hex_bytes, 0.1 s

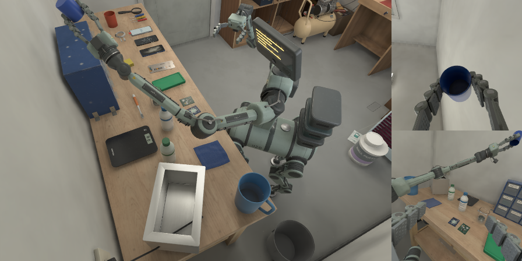R 144 658 1024, -50 18 -85, -85 4 52, 116. L -402 386 753, -63 -55 54, -78 45 -44, 54. Camera 943, 0 82 58, 100 0 0

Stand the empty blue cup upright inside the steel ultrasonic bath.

80080080080080080000074381781484773179D9EC
